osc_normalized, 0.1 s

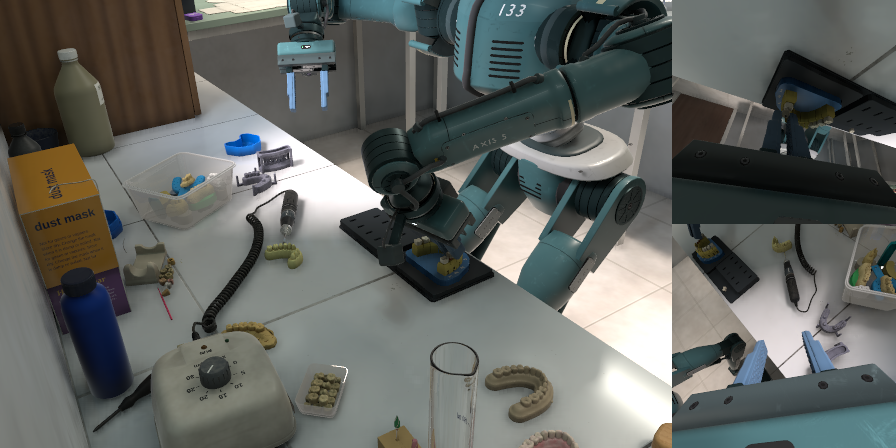R 396 -181 142, 32 54 -77, 86 -51 0, 50. L 418 278 58, -56 -12 -82, 21 -98 0, 9. Base. Camera 895 838 515, -41 -77 -49, -87 50 -6

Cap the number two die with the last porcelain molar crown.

[0.000, 0.000, 0.000, 0.000, 0.000, 0.000, 0.10, -0.001, 0.000, -0.009, 0.000, 0.000, 0.000, 0.89, 0.000, 0.000, 0.000]
